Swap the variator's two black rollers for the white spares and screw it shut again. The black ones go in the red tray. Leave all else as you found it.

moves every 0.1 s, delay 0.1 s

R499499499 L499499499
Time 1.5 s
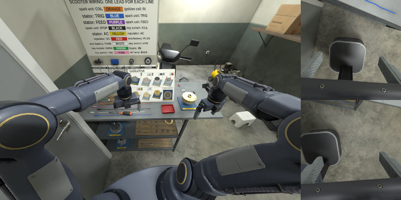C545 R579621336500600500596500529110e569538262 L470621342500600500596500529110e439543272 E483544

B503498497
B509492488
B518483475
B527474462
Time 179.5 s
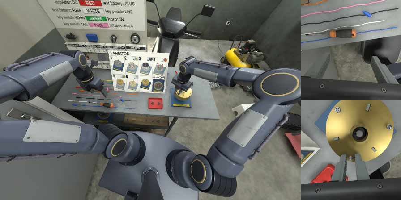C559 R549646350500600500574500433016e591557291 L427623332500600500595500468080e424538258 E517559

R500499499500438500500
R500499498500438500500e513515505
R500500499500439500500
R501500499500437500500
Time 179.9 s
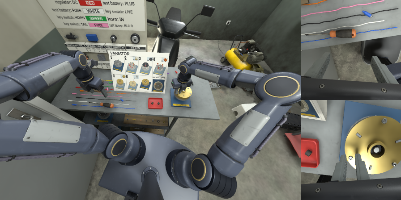C559 R549646350500600500596500527016e596562292 L427623332500600500595500468080e424538258 E517559

R500499499500439500500e510514505
R500499499500437500500
R500500499500437500500
R500500499501439500500e509515504
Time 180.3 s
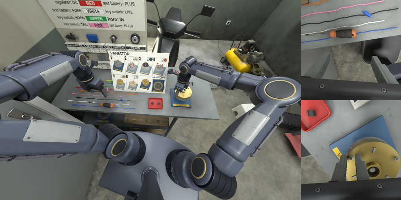C559 R549646350500600500548500588016e601569294 L427623332500600500595500468080e424538258 E517559

R500499498501438500500
R501499499500438500500
R501499499500438499500e507516505
R500500499500439500500
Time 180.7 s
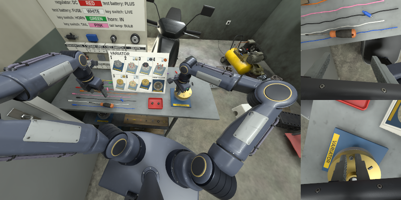C559 R549646350500600500461500592016e604574295 L427623332500600500595500468080e423538258 E517559

R500501499500438500500
R500501499500438500500e505515504
R500500499501442500484
R500500499500463500500
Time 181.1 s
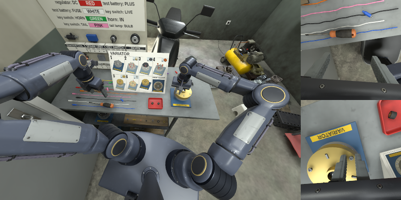C559 R550646350500600500401500516016e607581297 L427623332500600500595500468080e423538258 E517559

R500499499500484500500
hold
hold
hold
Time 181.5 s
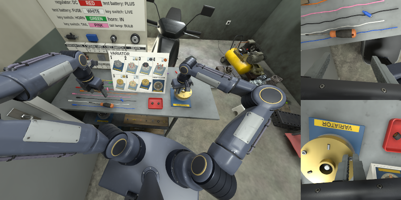C559 R549646350500600500401500483007e607583298 L427623332500600500595500468080e424538258 E517559

R501500499500526500500e499497499
R501500499500550500500
R501500499500561500500e496488497
R501500499500563500500
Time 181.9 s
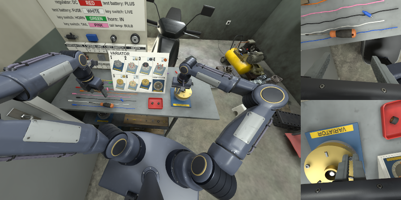C559 R549646350500600500404500528007e607581297 L427623332500600500595500468080e423538258 E517559

R501500499500563500500
R501500499500562500500e493486496
R501500499500562499500
R501500499500563499500e493487497
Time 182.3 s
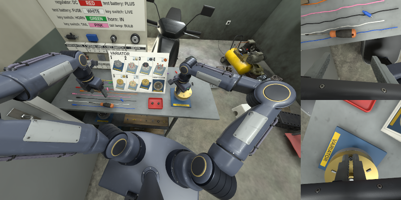C559 R549646350499600500462500592007e604574296 L427623332500600500595500468080e424538258 E517559

R501500499500563500500
R501500499500562500500
R501500499500562500500e490487497
R501500499500563500500
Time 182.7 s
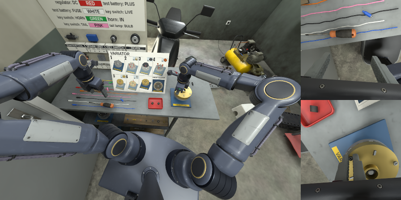C559 R549647350500600500548500587007e601569294 L427623332500600500595500468080e424538258 E517559

R501500499500563500500
R501500499500562500500e489488497
R501500499500563500500
R501500499500563500500
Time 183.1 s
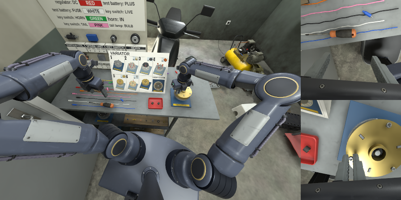C559 R549646350500600500599500516007e596563292 L427623332500600500595500468080e424538258 E517559

R501500498500563500500e488488497
R501500499500562500500
R501500499500562500500
R501500499500562500500
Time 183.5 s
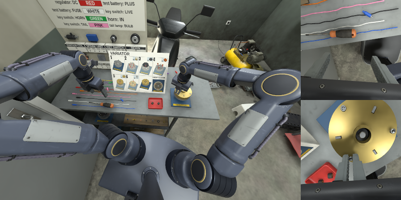C559 R549647350500600500574500433007e591558291 L427623332500600500595500468080e424538258 E517559

R501500498500563500500e487491497
R500500498500562500500
R500500498500563500500
R500500499500558500500
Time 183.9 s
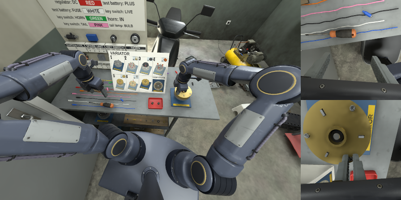C559 R550646350500600500505500400007e585553289 L427623332500600500595500468080e423538258 E517559

R500500499500538500500
R500500499500516500500
hold
hold
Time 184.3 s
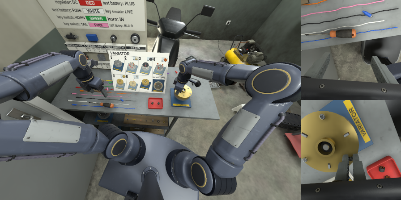C559 R550646350500600500451500413007e581551289 L427623332500600500595500468080e424538258 E517559

R501500499500500500510
hold
hold
hold
R500498499
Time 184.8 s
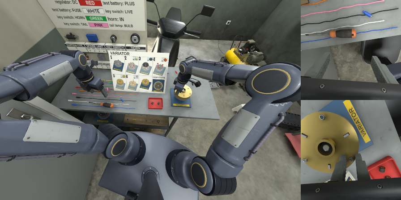C559 R550647350500600500450500413017e581551289 L427623332500600500595500468080e424538258 E517559

R500491499501498500500
R500485499501495500500e505498495
R501487501500486500500
R503494502500474500500
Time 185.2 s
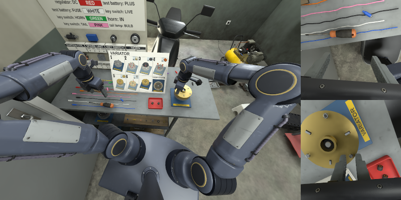C559 R550643350500600501455501411017e581550287 L427623332500600500595500468080e424538258 E517559

R504499504500459500500
R505500505500450500500
R505500506500445500500e515513508
R506499506500442500500e516514508
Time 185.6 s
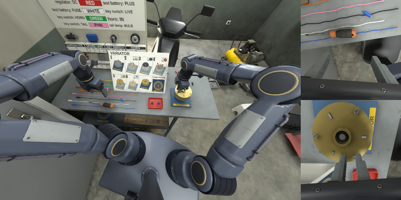C559 R551642352500600500504500400017e585552289 L427623332500600500595500468080e423538258 E517559

R506499507500441500500e514515508
R506499506500441500500e512515507
R505500506500441500500e512515507
R505500506500442500500e511514507
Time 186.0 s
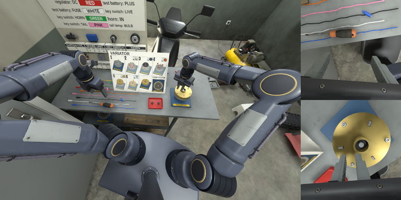C559 R553642356500600500583500445017e591558291 L427623332500600500595500468080e423538258 E517559

R505500506500442500500e510514507
R506499506500442500500e510515506
R505499506501442500500e510515506
R505499506501442500500e509515506
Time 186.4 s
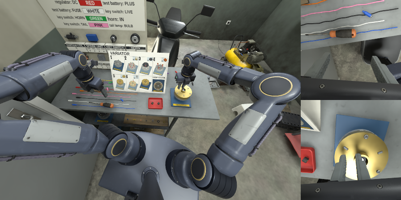C559 R555642359500600500597501525017e596564294 L427623332500600500595500468080e423538258 E517559

R505500506500442499500e508515507
R505500506500443500500e507515507
R505500506500442500500e506514506
R505500506500443500500e505514505
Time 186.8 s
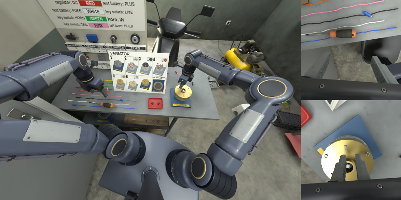C559 R557642361500600500555500584017e599571297 L427623332500600500595500468080e423538258 E517559

R505499507501442500500e505514505
R505499506501442500500e505514505
R505499506501442500500e504513505
R505500506500441499500e503514506
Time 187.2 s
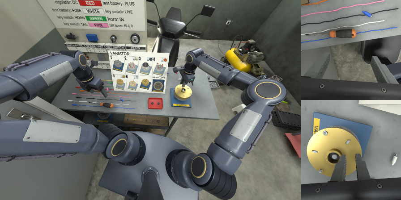C559 R559642365500600500465500594017e602576299 L427623332500600500595500468080e423538258 E517559

R505499506500443499500e502514506
R505500506500445500500
R505501505500454500500
R503502503501466500500
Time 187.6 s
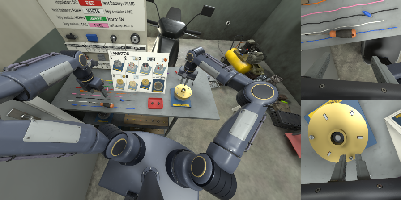C559 R561642368500600500408500540017e603582301 L427623332500600500595500468080e423538258 E517559

R502507501500479500500
R501511500500490500500
R501509500500496500500
R500503499501499500483
